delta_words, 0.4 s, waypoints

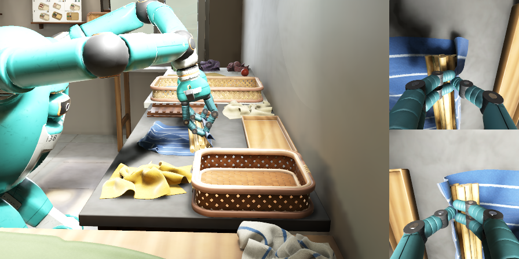R 26 336 1171, 26 96 -2, -96 26 5, 0, tips 0 -5 143, 12 6 145, -12 7 145. L 22 338 1338, 26 97 -2, 96 -26 -5, 0, tips 0 4 143, 12 -7 146, -12 -8 145. Base. Camera 391, 0 27 96, 100 0 0

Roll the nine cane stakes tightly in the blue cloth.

R left 6 tipaway 0t500510495i500491495m500490496 L left 6 down 2 tipleft 1t500489495i500510495m500511495 B499501500
